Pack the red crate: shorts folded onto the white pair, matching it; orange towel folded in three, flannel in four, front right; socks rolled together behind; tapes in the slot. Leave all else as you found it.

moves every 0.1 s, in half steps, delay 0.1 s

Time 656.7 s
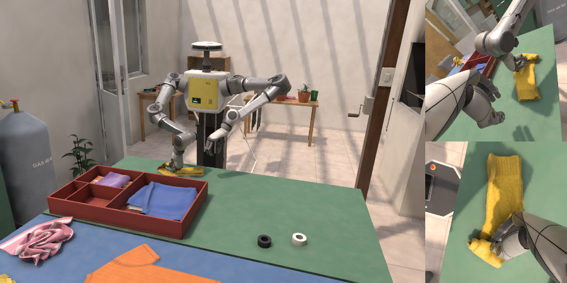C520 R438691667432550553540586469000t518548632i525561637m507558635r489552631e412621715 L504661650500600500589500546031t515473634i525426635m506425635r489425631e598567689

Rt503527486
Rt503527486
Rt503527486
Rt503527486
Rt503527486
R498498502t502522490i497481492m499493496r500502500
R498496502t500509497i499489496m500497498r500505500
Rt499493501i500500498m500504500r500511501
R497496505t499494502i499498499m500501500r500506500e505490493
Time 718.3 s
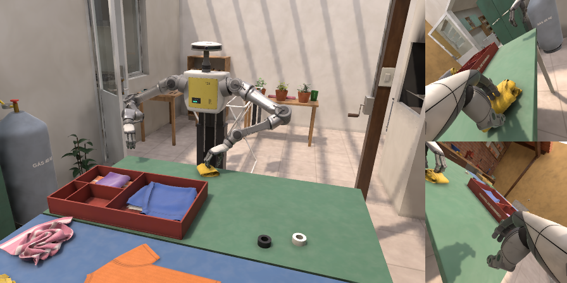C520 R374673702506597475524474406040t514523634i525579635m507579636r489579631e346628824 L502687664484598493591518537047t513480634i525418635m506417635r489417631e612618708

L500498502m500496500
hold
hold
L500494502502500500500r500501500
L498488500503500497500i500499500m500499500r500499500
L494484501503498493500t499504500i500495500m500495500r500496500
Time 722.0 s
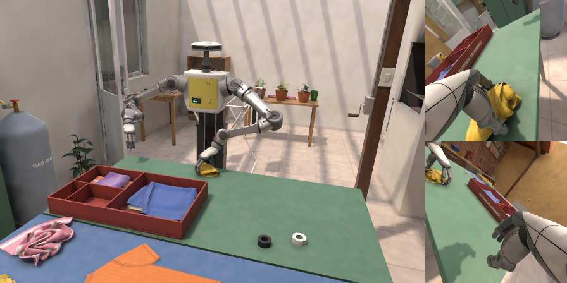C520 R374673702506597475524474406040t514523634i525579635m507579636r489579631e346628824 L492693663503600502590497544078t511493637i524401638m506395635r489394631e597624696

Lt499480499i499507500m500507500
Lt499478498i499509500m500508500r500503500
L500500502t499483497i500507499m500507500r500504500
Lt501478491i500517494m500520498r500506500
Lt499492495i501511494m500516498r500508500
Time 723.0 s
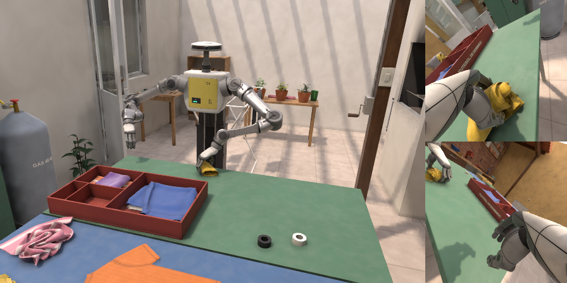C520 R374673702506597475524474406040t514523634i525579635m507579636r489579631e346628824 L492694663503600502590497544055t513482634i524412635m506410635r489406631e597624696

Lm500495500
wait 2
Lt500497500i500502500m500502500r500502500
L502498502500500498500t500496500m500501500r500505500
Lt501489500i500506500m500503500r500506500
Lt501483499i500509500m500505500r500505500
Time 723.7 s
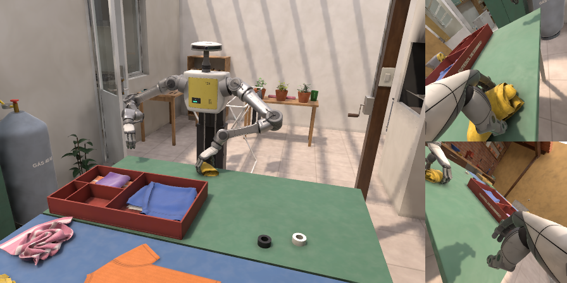C520 R374673702506597475524474406040t514523634i525579635m507579636r489579631e346628824 L492694663504600502590496544066t512489634i525407635m506407635r489408631e596624696

Lt501486499i500509500m500505500r500505500
Lt501485497i500510499m500508499r500506500
Lt500493499m500507500r500508500
Lt499497500i500504500m500505500
Lt498505501i500499500m500501500r500501500
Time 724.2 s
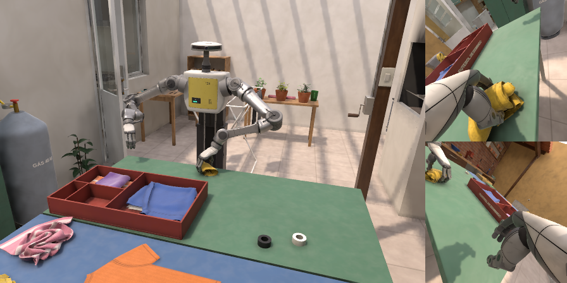C520 R374673702506597475524474406040t514523634i525579635m507579636r489579631e346628824 L492694663504600502590496544035t515470632i525421634m506417635r489418631e596624696

Lt498511501i500495500m500498500r500497500
Lt498511501i500495501r500496500
Lt499508501
hold
Lt500501500i500501500m500501501r500501500
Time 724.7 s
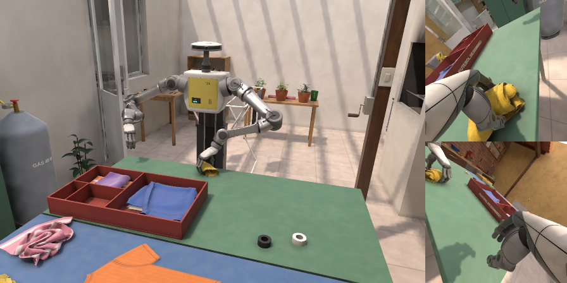C520 R374673702506597475524474406040t514523634i525579635m507579636r489579631e346628824 L492694663504600502590496544052t513483634i525415636m506415635r489415631e596624696

Lt500499500r500501500
Lm500501500
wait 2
Lt500498500i500502500m500501500r500503500
Lt500493499i500504499m500502499r500506500
Lt501490498i500506499m500503499r500506500
Lt500493499m500503500r500505500
Lt500491499i500506500m500504500r500503500
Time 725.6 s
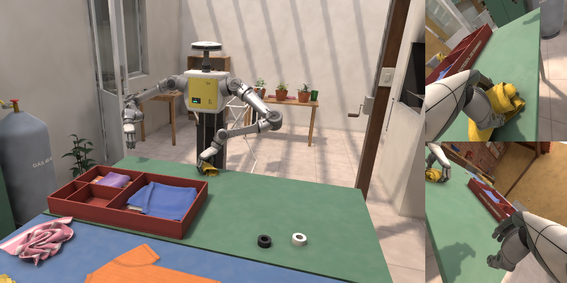C520 R374673702506597475524474406040t514523634i525579635m507579636r489579631e346628824 L492694663504600502590496544038t515474633i525422635m506419635r489422632e596624696

L500498500t500490499i499506500m500504500r500503500
Lt501482496i499511498m500507499r500504500
L498500500t501480494i499512497m500509498r500505500
L498500502498498502500t501481494i499513497m500509499r500505500
Lt500487496i499510498r500505500
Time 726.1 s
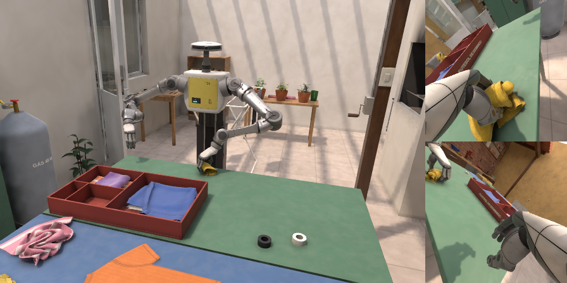C520 R374673702506597475524474406040t514523634i525579635m507579636r489579631e346628824 L492694663503600501589497544016t517461631i524430634m506428634r489427632e596624696

L500498502t500491498i500508499r500505500
Lt499495499i500506499r500505499
Lt499497500i500505499m500503500
Lt499498500i500503499m500502500r500504499
Lt499499500i500502500r500503500
Lt500499500m500501500r500503500
Lt499500500i500501500
hold
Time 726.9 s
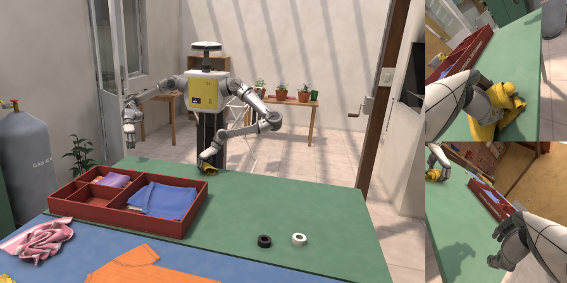C520 R374673702506597475524474406040t514523634i525579635m507579636r489579631e346628824 L491694663503600501589497545021t516468634i525430635m506430635r489434632e596625696

Lt500499500
Lt500499500
L502498500i500501500
L502492500t500499500
L502486498
L502482498t500499500
L503478495502502500500
L505474493
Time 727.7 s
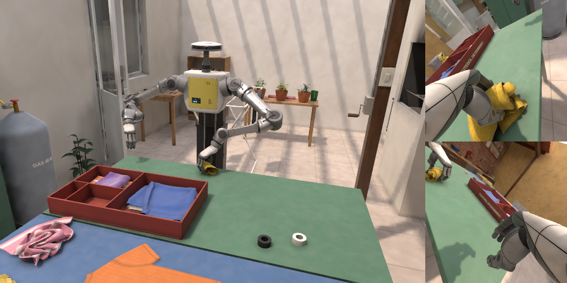C520 R374673702506597475524474406040t514523634i525579635m507579636r489579631e346628824 L491691662503600501589497545023t515469634i525430635m506431635r489434631e597622695

L504472491
L502472489r500501500
L504472489
L506472489
L506474489500502500500
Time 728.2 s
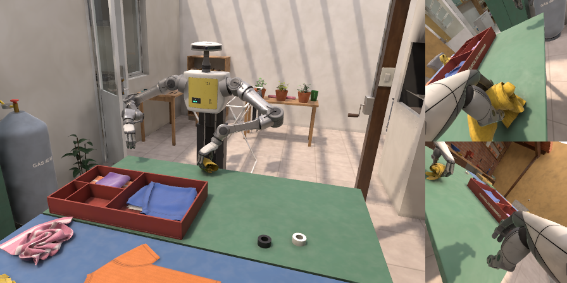C520 R374673702506597475524474406040t514523634i525579635m507579636r489579631e346628824 L492684659503600502590497544023t515469635i525430635m506431635r489435632e597616693

L505474487498502500500
L507476486
L508480488
L506484489500502502500
L504488491
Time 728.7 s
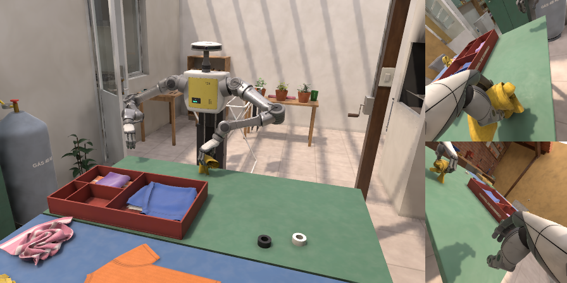C520 R374673702506597475524474406040t514523634i525579635m507579636r489579631e346628824 L494678655503600501590497543023t515469635i525430635m506431635r489435632e598611692

L503492495
hold
hold
hold
hold
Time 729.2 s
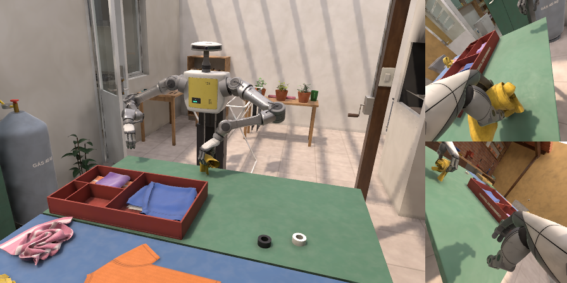C520 R374673702506597475524474406040t514523634i525579635m507579636r489579631e346628824 L494677654502600501591498542023t515469635i525430635m506431635r489435632e598610692

hold
hold
hold
hold
hold
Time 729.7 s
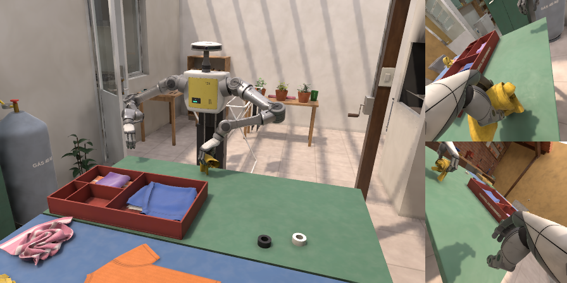C520 R374673702506597475524474406040t514523634i525579635m507579636r489579631e346628824 L494677654502600501591498542023t515469635i525430635m506431635r489435632e598610692

hold
hold
hold
hold
hold
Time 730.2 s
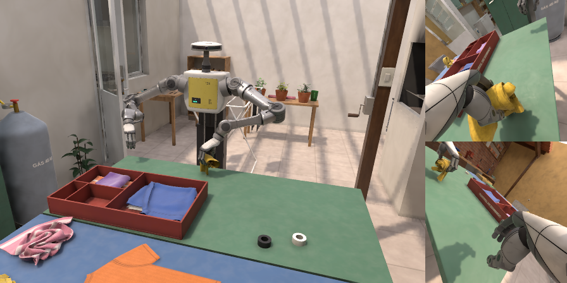C520 R374673702506597475524474406040t514523634i525579635m507579636r489579631e346628824 L494677654502600501591498542023t515469635i525430635m506431635r489435632e598610692

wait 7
R509494496 L503494497
R516490490 L505488493498500500500
R525484484 L508484488498502500500
R532480479500498500500 L511480483
R543474472502498500500 L511476477500502502500
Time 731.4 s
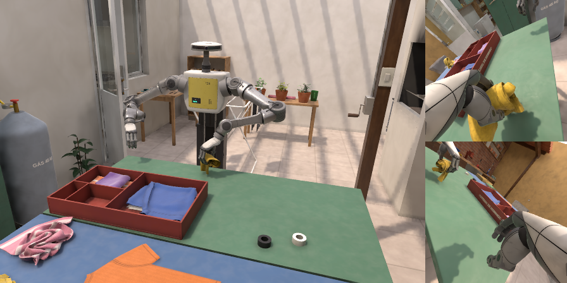C520 R379671698507597475524474406040t514523634i525579635m507579635r489579631e347631820 L495674651502600501591498542023t515469635i525430635m506431635r489435632e599608691

R548472467502498502500 L513472473498502502500
R550472465502496502500 L515472472498502502500
R550472465 L515472472
R550472465502498500500 L513474473500504500500e496466489
R550474465 L514474470
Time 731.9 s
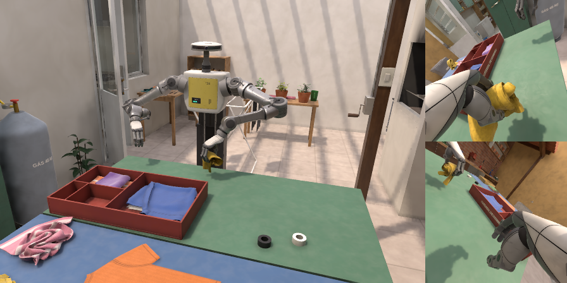C520 R391664689506597478527477406040t514523634i525579635m507579635r489579631e348636804 L498668643501600500592499539023t515469635i525430635m506431635r489435632e600600690

R549476463500496500500 L514474470498502500500
R549476463500496502500 L514478470498502502500
R549476463502496502500 L514478470
R549478463 L514480470500502500500
R549480463500498500500 L512480469500504500500
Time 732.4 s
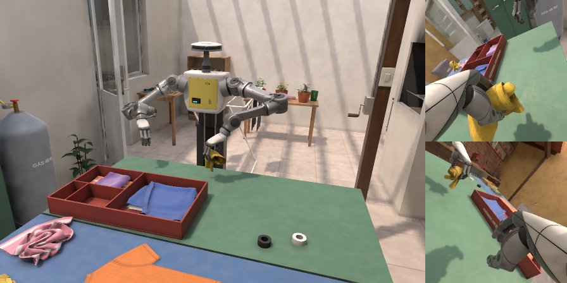C520 R405658678506598480529479407040t514523634i525579635m507579635r489579631e352639786 L502662635500600500593500538023t515469635i525430635m506431635r489435632e600594689

R549482463500496500500 L512480469
R549482461 L514482468500502500500
R549484461502498500500 L514482468
R549484461502496500500 L514484468500502498500
R549484461 L514484468500504498500
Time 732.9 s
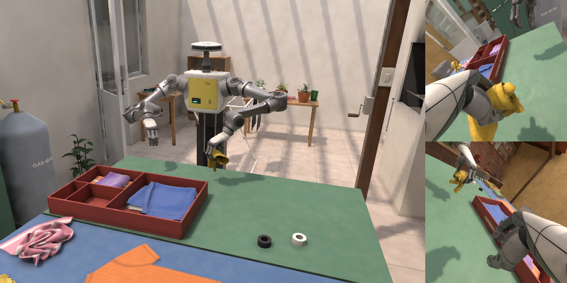C520 R418654667507598481532480407040t514523634i525579635m507579635r489579631e359640768 L506658625500600500594500535023t515469635i525430635m506431635r489435632e598592687

R549484461500498500500 L511484467
R547484461500498500500 L511484467498502500500
R547484461500496500500 L514486468498502500500
R547486461500496502500 L513486466500502500500
R547486459 L513486466500502500500
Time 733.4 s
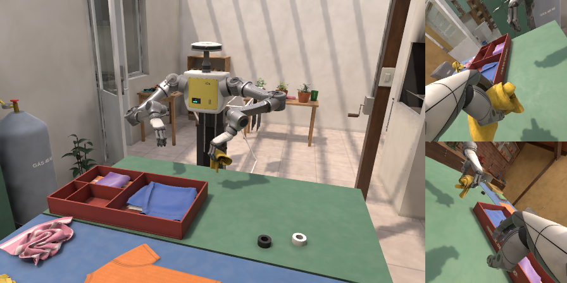C520 R431651656506598483535482408040t514523634i525579635m507579635r489579631e368638752 L509655616500600500594500533023t515469635i525430635m506431635r489435632e594591685

R546488457500498500500 L513486465
R548488457500496500500 L513488465498502498500
R547488459 L511488467500504498500
R541490465498498500500 L510490471
R533494471498498500500 L509492476
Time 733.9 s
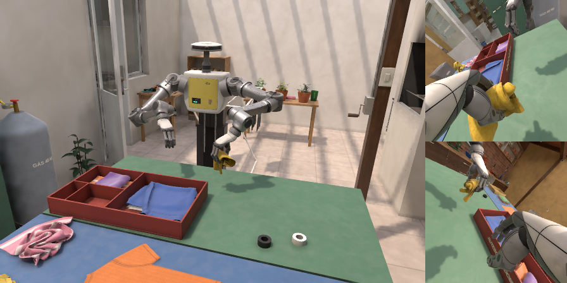C520 R444648644506598484537483409040t514523634i525579635m507579636r489579631e378635739 L513652606500600500595500530023t515469635i525430635m506431635r489435632e589592682

R524494478500498498500 L506492482498502500500
R517494486500498498500 L503494487
R509494494
hold
hold
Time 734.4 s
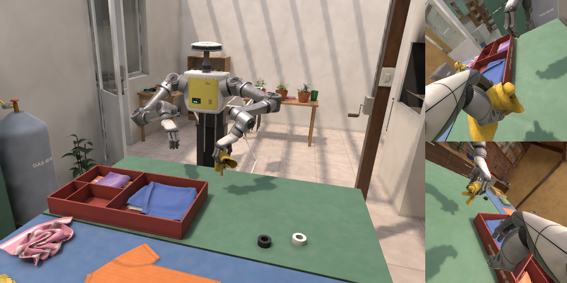C520 R448647640507598484539482409040t514523634i525579635m507579636r489579631e382634735 L514652602500600499596501529023t515469635i525430635m506431635r489435632e587592681

hold
hold
hold
R495500503 L497496503
hold
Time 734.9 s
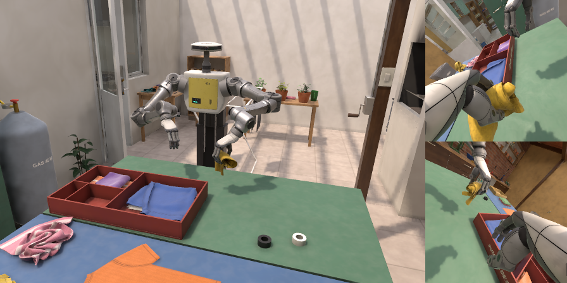C520 R448648640507598484538482409040t514523634i525579635m507579636r489579631e382634735 L514652602500600499596501530023t515469635i525430635m506431635r489435632e587592681

hold
hold
hold
B504501496
B510502488
R496500501 B518504480
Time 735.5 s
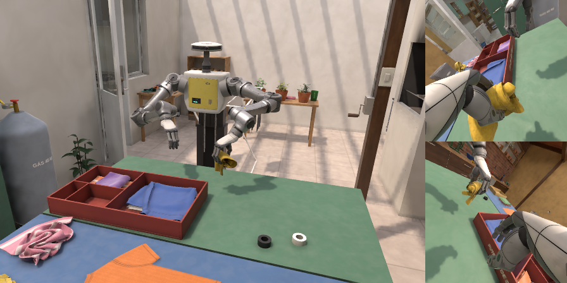C520 R446647640507598483538482409040t514523634i525579635m507579636r489579631e380634735 L512651602499600499596501529023t515469635i525430635m506431635r489435632e585592677

B525506472
B531507465
B537508458
B542509452
L499496504 B546509448
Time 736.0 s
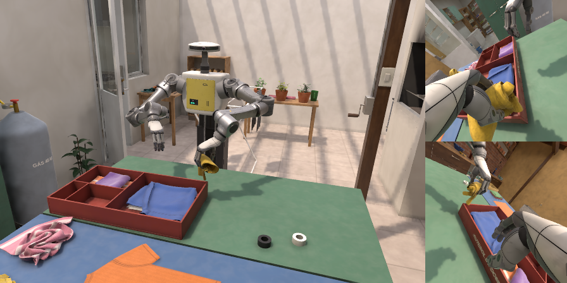C520 R423648631505598483526482405040t514523634i525579635m507579636r489579631e369634734 L484652584499600499599501516023t515469635i525430635m506431635r489435632e564592648

B549509445
B550510443
B551510442
B550509443
B549509445
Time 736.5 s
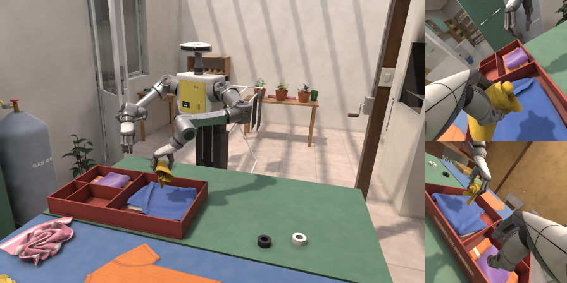C520 R384648622501598482505482402040t514523634i525579635m507579636r489579631e352634735 L434652564499600500600501495023t515469635i525430635m506431635r489435632e525592610

B546509448
B542509452
B537508458
B531507465
B524505472
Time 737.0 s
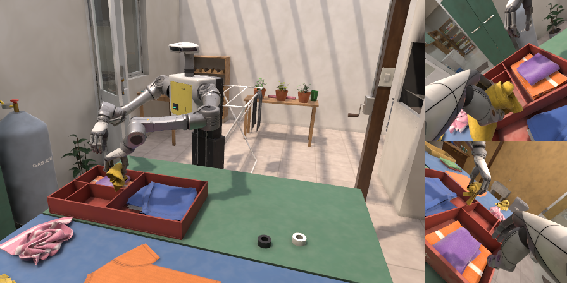C520 R349648622498598482488482402040t514523634i525579635m507579636r489579631e339634738 L388652556500600500598500478023t515469634i525430635m506431635r489435632e488592586

B517504480
B510502488
hold
hold
hold
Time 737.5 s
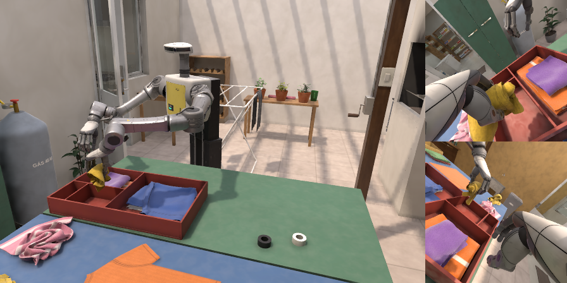C520 R339648623497598482483482403040t514523634i525579635m507579636r489579631e336634739 L375652555500600500596500473022t515469634i525430635m506431635r489435632e479592581

hold
hold
hold
hold
hold
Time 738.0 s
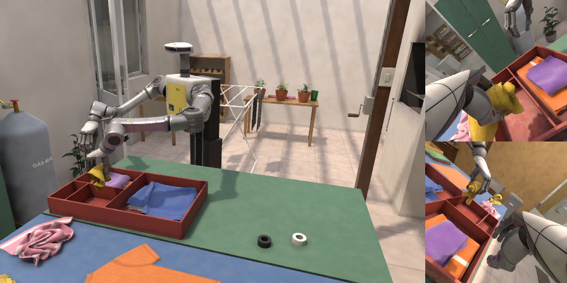C520 R339648623497598483483482403040t514523634i525579635m507579636r489579631e336634739 L375652555499600500596500473022t515469634i525430635m506431635r489435632e479592581

hold
hold
hold
L501504504500498498500
L503510505499498496500
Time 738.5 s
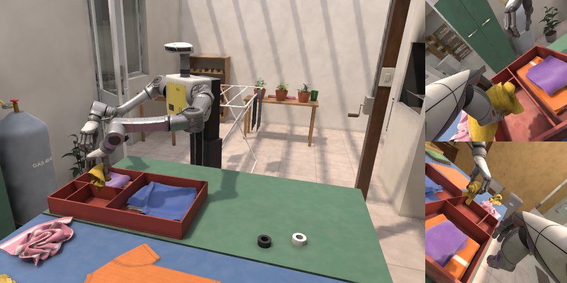C520 R340648623497598482483482403040t514523634i525579635m507579636r489579631e336634739 L375652555500600500596500473022t515469634i525430635m506431635r489435632e479592581

L505518505499498494500
L505524505498496490500
L506532507496494489500
L506536507496494489500r500501500
L506538507497494488500
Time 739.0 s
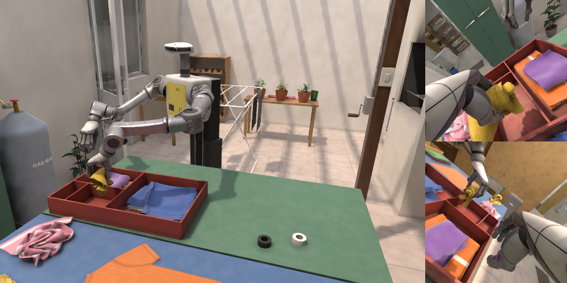C520 R340648623497598482483482403040t514523634i525579635m507579636r489579631e336634739 L377660556509600498597491477022t515469634i525430635m506431635r489435632e477594582

L505538505498494490500
L505540505498496490500
L503540505498496490500
L501538504496496491500
L503538503496496491500
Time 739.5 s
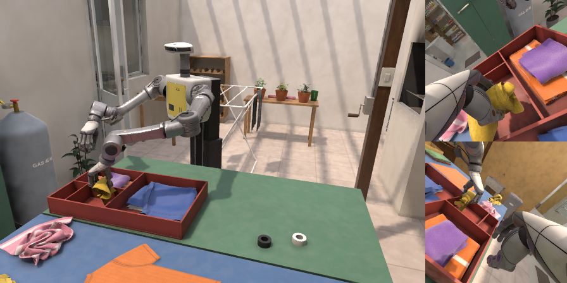C520 R340648623497598482483482403040t514523634i525579635m507579636r489579631e336634739 L378671556518598497597482482022t515469635i525430635m506431635r489435632e473598583

L501534506498498492500e475510507
L501528504499498494500
L501520504497500495500
L501514504497500497500
L501506504
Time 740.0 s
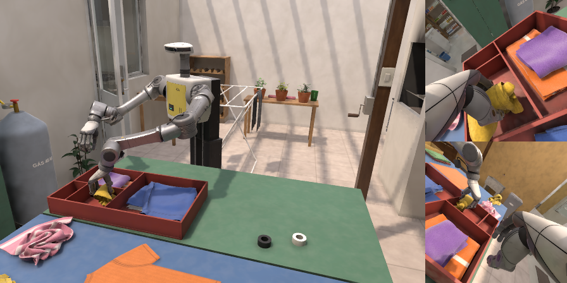C520 R340648623497598482483482403040t514523634i525579635m507579636r489579631e336634739 L378679556524597496596476484022t515469635i525430635m506431635r489435632e469601584

hold
hold
L500496502
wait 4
L497498505
L493498506
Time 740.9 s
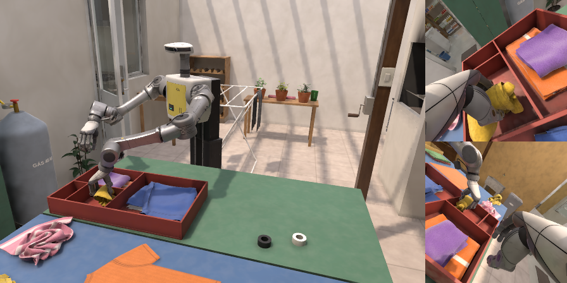C520 R340648623497598482483482403040t514523634i525579635m507579636r489579631e336634739 L378679556524597496596476484022t515469635i525430635m506431635r489435632e469601584

L489500506
L485500505
L481502508500500502500
L481502508501500504500
L481506508501500504500
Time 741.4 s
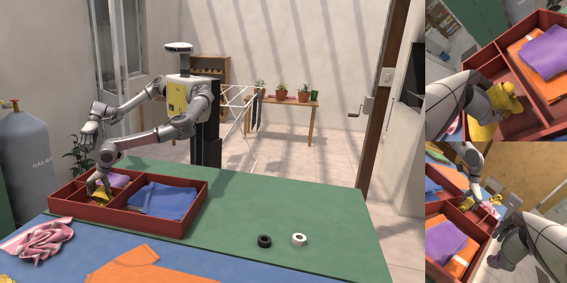C520 R340648623497598482483482403040t514523634i525579635m507579636r489579631e336634739 L374680557523597496596477484022t515469635i525430635m506431635r489435632e465602585

L479506509501502506500
L481508508500502508500
L483510508500502510500
L485512507503502512500
L485512507503502514500
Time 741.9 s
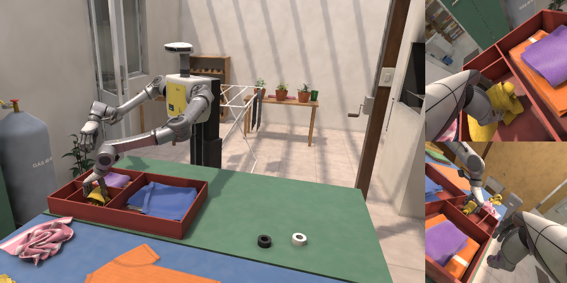C520 R340648623497598482483482403040t514523634i525579635m507579636r489579631e336634739 L369683559516599497597484482022t515469635i525430635m506431635r489435632e463606586

L485512507501502514500
L487512507501502512500
L489512506502502510500
L491510506502502510500
L493508506502500508500
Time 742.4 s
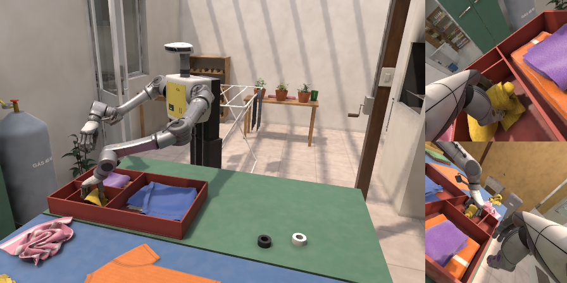C520 R340648623497598482483482403040t514523634i525579635m507579636r489579631e336634739 L364687560506600499598494480022t515469635i525430635m506431635r489435632e463611588

L497506505501500506500
L499502504
hold
hold
hold
L501496504500500502500
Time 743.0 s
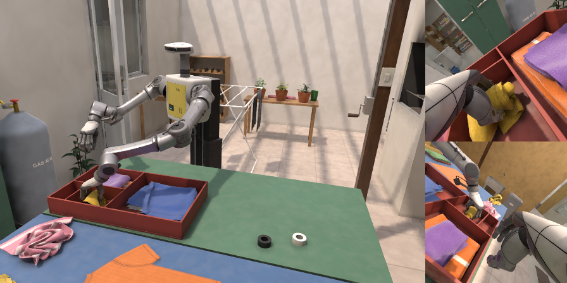C520 R340648623497598482483482403040t514523634i525579635m507579636r489579631e336634739 L363689560502600500598498480022t515469635i525430635m506431635r489435632e463612588

L502498502t500499500m500500501r500499500
L502500502499500504500t500500499i500499500m500499501r500496500
L503500503499500506500m500499500r500494499
L507498503502500508500r500495499
L507498503502500510500t500501501i500499500m500498500r500496500
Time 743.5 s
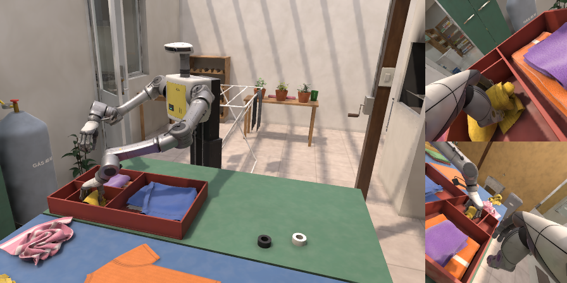C520 R340648623497598482483482403040t514523634i525579635m507579636r489579631e336634739 L364689560497600501598503480024t515470634i525429636m506429635r489430631e465614588

L507498503502500510500t500501501i500498500m500498500
L509498502502500508500t500502500i499497500m500498500r500498500
L509494502502500510500t499505500i500495500m500496500r500495500
L509492502502500510500t500502500i500500499m500499500r500499500
L513494501502500508500t500503500i500498500m500497500r500497500
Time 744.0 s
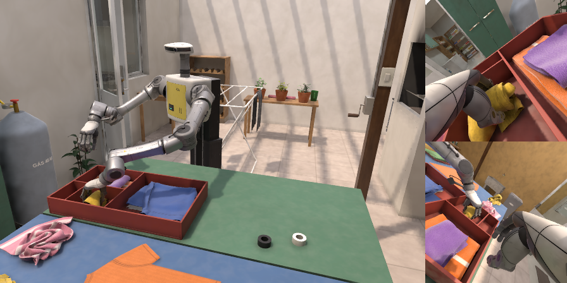C520 R340648623497598482483482403040t514523634i525579635m507579636r489579631e336634739 L365689559489599502597512480033t514475635i525425635m507425636r489424631e470616587

L513494501502500508500t500500499i500499500m500499500r500499500
L509492502502500508500t499503500i500496501m500496500r500495500
L508494500502500508500t500501500i500499500m500499500r500499500
L510494500501500506500t499503500i500496500m500496500r500496500
L511494502501500506500t500501500i500499500m500499500r500499500
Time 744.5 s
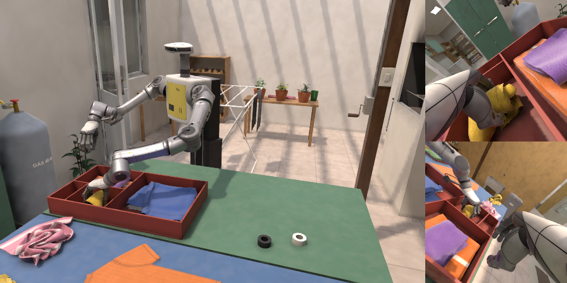C520 R340648623497598482483482403040t514523634i525579635m507579636r489579631e336634739 L367688559482598504596518480039t514477634i525422636m507422636r489421631e475617587

L511494502t499503500i500496500m500496500r500496500
L509494502501500504500t500501500i500499500m500499500r500499500
L507492503501500504500t499504500i500496500m500496500r500497500
L507494503t500501500i500500499m500500499r500500499
L506494501500500502500t499504500i500497500m500497500r500497500
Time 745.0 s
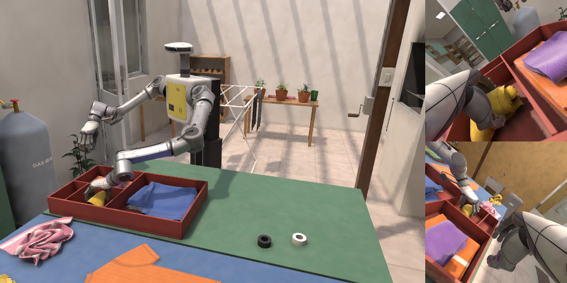C520 R340648623497598482483482403040t514523634i525579635m507579636r489579631e336634739 L369687559479598505596522480047t513481634i525418635m507418635r489417631e479618587

Lt499506500i500494500m500494500r500494500
Lt499509499i500490500m500490500r500490500
Lt498510500i500490500m500489500r500489500
Lt499508500i500492500m500492500r500491500
Lt499505500i500495500
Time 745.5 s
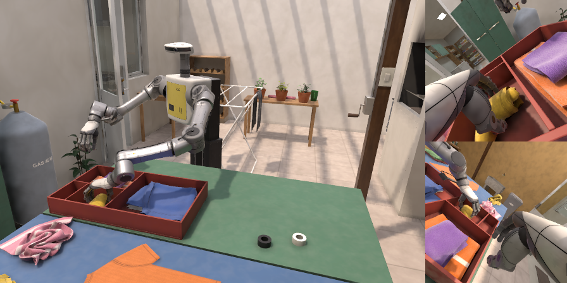C520 R340648623497598482483482403040t514523634i525579635m507579636r489579631e336634739 L370687558478597505595522480071t511493634i525406635m507405635r488404631e479618587

Lm500498500
hold
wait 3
L501496504498500498500t500502500i500499500m500499500r500499500
L501496504497500497500m500498500
L499496504498498492500t499503500i500497500m500497500r500497500
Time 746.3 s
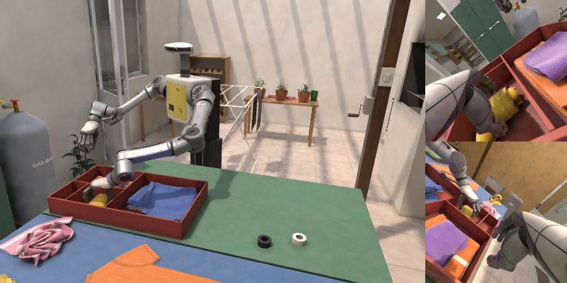C520 R340648623497598482483482403040t514523634i525579635m507579636r489579631e336634739 L370687558479598504596521480077t511496634i525403635m507402635r488402631e479617587

L499494504498498490500t500502500i500498500m500498500r500498500e479482496
L497490505496500489500t499503500i500496500m500497500r500497500
L498488502496500489500
L499484504498500490500r500498500
L501480504498500492500
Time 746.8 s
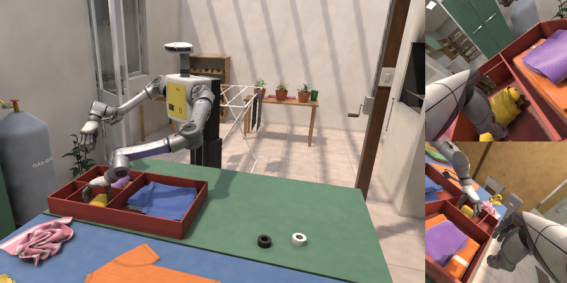C520 R340648623497598482483482403040t514523634i525579635m507579636r489579631e336634739 L370685558489599502597511480085t510499634i525398635m507399635r488398631e476612585

L499470504499498494500
L499464504499498496500
L501460504499498496500
L501458504499496496500
L499460504499496496500
